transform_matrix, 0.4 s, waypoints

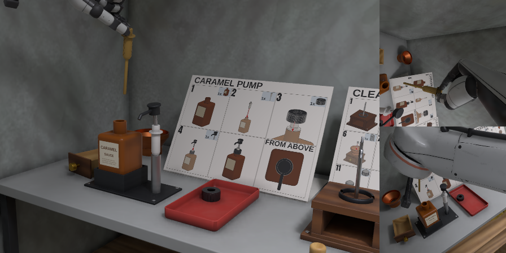R 592 3 402, 39 -64 -66, 92 34 21, 2, tips 21 50 176, 23 82 177, 10 65 89, -14 61 79, -31 59 72. Camera -331 -547 400, 90 37 -22, 38 -92 2
matrix: -0.096 0.916 0.389 0.592 0.688 0.343 -0.639 0.003 -0.719 0.206 -0.664 0.402; gripper: 0.002; thumb: 0.021 0.050 0.176; index: 0.023 0.082 0.177; middle: 0.010 0.065 0.089; ring: -0.014 0.061 0.079; little: -0.031 0.059 0.072

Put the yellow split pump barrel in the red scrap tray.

matrix: 0.313 0.885 0.344 0.589 0.868 -0.119 -0.483 -0.063 -0.387 0.450 -0.805 0.417; gripper: 0.000; thumb: 0.023 0.059 0.173; index: 0.024 0.072 0.174; middle: 0.010 0.064 0.089; ring: -0.015 0.061 0.079; little: -0.030 0.059 0.073
